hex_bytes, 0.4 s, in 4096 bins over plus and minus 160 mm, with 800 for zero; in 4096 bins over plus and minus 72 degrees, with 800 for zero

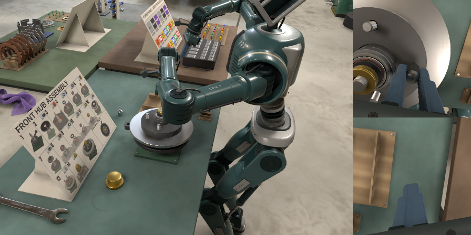R 68 648 1464, -33 94 -4, -12 0 99, 0. L -3 684 1054, 0 100 -1, 32 1 95, 18. Base. Camera 845, 3 57 82, 100 -6 0

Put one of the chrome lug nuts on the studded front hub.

800800800800800800FF67FF8008007FF809D68FFF800800800
